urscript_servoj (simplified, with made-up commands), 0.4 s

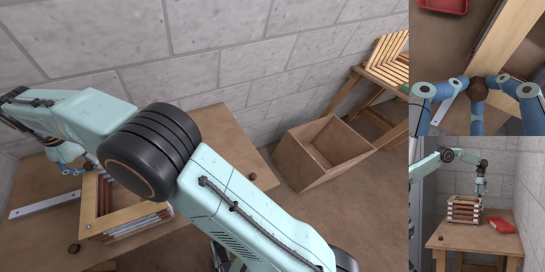R joints -53 45 55 -8 74 -133, 380 513 187, 0 1 -100, -99 -14 0, 26, tips 0 -20 146, 18 11 146, -18 11 146. Torso joints 242. Base. Head -13 53. Camera 47 194 681, 59 -13 -80, -22 -98 0
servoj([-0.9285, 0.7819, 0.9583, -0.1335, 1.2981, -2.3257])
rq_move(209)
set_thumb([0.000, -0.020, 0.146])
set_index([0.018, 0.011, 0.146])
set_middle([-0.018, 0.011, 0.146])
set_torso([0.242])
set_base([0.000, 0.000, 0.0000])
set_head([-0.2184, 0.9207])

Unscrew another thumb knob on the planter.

servoj([-0.9291, 0.7811, 0.9544, -0.1341, 1.3025, -2.2283])
rq_move(179)
set_thumb([0.000, -0.029, 0.146])
set_index([0.025, 0.015, 0.146])
set_middle([-0.026, 0.015, 0.146])
